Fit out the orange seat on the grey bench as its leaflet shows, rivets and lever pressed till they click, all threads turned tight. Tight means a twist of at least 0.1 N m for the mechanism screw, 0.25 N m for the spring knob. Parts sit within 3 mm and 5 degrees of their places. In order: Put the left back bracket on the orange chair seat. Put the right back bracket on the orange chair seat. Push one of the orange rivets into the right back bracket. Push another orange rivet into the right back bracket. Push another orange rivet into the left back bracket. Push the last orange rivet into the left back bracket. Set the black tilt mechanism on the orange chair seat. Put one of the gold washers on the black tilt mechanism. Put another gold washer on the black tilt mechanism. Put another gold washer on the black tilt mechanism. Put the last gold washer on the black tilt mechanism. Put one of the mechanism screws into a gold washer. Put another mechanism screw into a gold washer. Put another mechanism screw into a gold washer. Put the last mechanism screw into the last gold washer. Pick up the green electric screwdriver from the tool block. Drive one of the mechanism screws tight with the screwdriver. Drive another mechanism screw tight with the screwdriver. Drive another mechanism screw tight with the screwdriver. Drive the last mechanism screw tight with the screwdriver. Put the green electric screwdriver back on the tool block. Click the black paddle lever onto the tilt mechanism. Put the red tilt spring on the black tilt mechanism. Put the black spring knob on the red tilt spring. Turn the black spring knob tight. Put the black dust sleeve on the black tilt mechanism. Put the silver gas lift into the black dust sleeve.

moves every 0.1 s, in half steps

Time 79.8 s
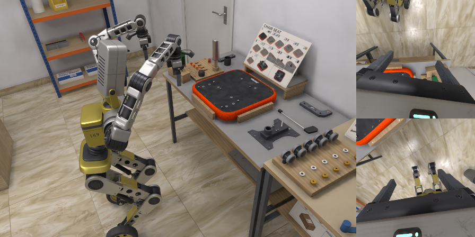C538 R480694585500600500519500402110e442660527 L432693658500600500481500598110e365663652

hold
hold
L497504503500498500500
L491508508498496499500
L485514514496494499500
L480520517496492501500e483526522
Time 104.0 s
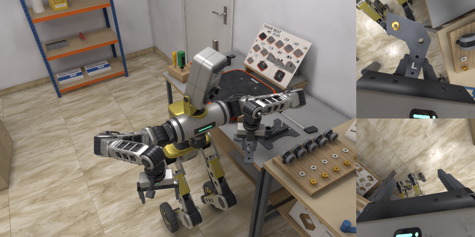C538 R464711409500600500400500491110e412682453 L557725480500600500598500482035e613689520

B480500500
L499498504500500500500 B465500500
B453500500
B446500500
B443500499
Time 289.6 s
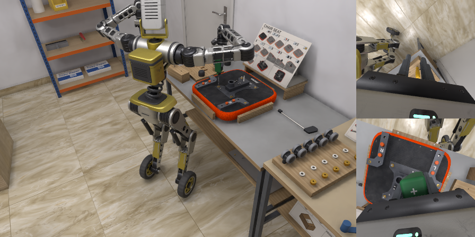C538 R543718660482594471415500552042e574671608 L420696747500600500539500592026e357672732

hold
hold
hold
hold
R500508500
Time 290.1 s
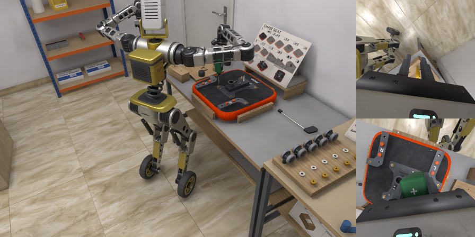C538 R543718660482594471414500552042e574671608 L420696747500600500539500592026e357672732

hold
hold
hold
hold
hold
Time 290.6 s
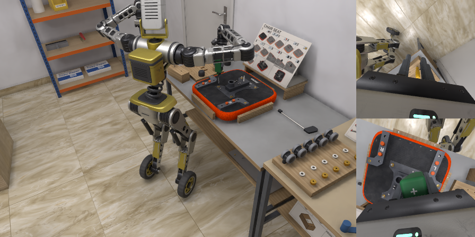C538 R543718660483594471414500550042e574671608 L420696747500600500539500592026e357672732

hold
hold
R500506500
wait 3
R500506500500502500500
R500502500500500500500
R500488500
R503472497500504500500
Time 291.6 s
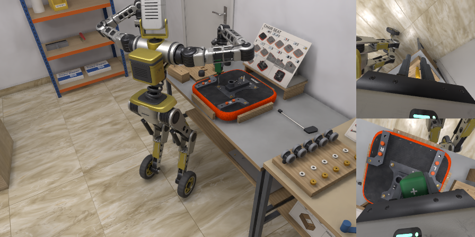C538 R543718660483594471414500550042e574671608 L420696747500600500539500592026e357673732

R510458480500516500500
R519464458500530500500
R530482440500542500500
R535494429500552500500
R536496425500554500500
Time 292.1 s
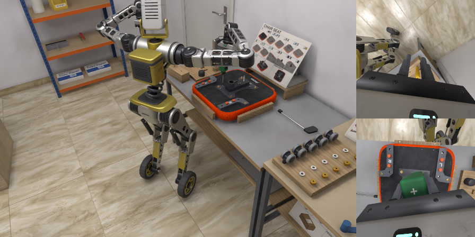C538 R549711650476594477430500571042e569673589 L420696747500600500539500592026e357672732

R536496425500554500500
R538498428498554499500
R534502435498548499500
R523512457500532500500e464524458
R512520481500514500500
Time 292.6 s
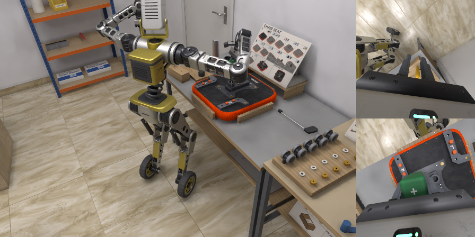C538 R559712630467594492473499596042e557680568 L420696747500600500539500592026e357673732

R504514495
R500506500498500499500
hold
hold
hold
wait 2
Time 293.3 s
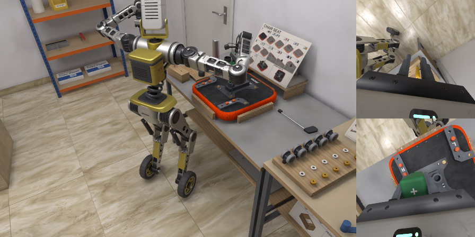C538 R559714630467594491475500597042e557681568 L420696747500600500539500592026e357673732

R500502500
R500508500
R500510500
R500508500
R500508500
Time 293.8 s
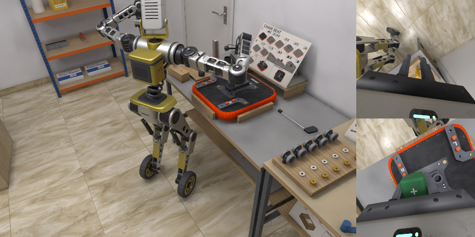C538 R559716630467594491474500597042e556681567 L420696747500600500539500592026e357673732

R500510500
hold
hold
hold
R500510500
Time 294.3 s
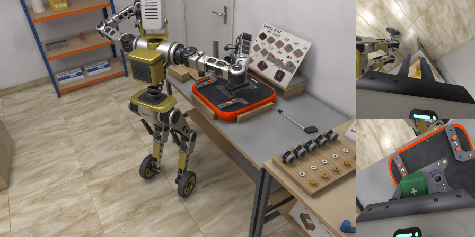C538 R559717630467594491474500597042e556681567 L420696747500600500539500592026e357673732

hold
hold
R500510500
hold
R500510500
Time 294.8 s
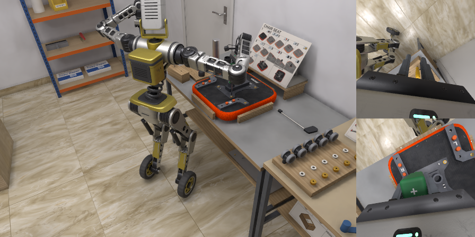C538 R559717630467594491474500597042e556681567 L420696747500600500539500592026e357673732

hold
R500510500
hold
R500510500
hold
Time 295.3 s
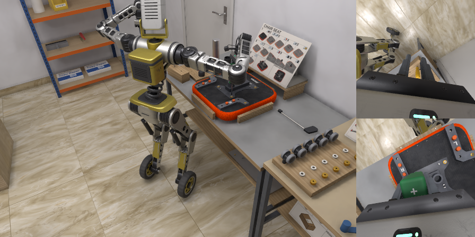C538 R559717630467594491474500597042e556681567 L420696747500600500539500592026e357673732

hold
R500510500
hold
hold
hold
